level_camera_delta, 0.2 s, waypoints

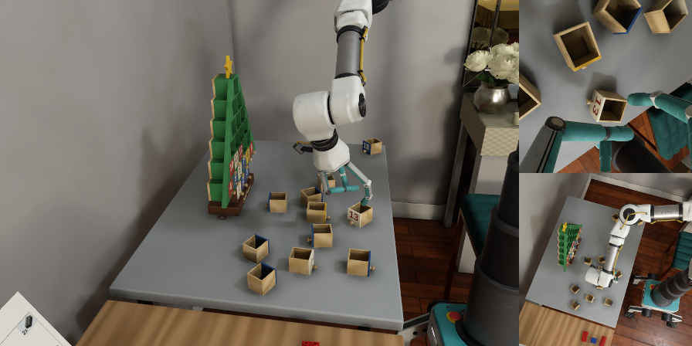R 192 574 933, 34 90 29, 83 -43 35, 58, tips 0 30 179, 33 18 199, -33 19 200. Camera 653, -2 47 88, 100 5 0

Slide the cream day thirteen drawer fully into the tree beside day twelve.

R508513495493477485501t500500500i500500500m500500500
